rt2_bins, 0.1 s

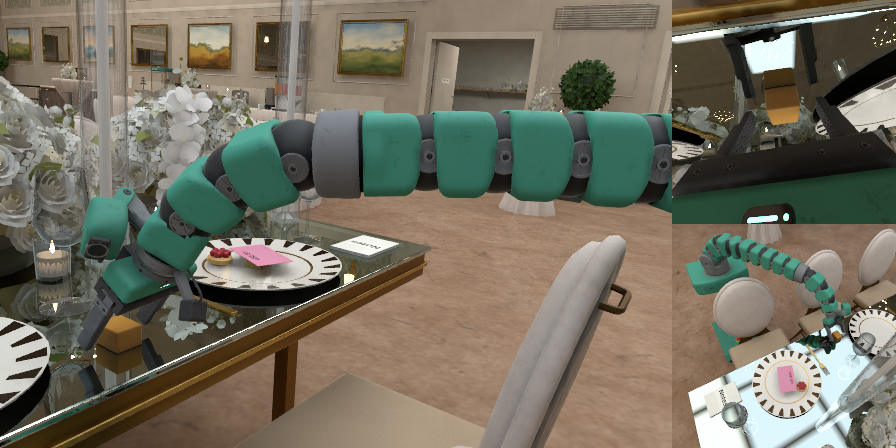R 821 420 27, 57 8 -82, -14 99 0, 84. Camera 241 805 334, 53 -82 -23, -83 -56 7

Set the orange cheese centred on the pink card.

0 128 128 128 128 128 128 153
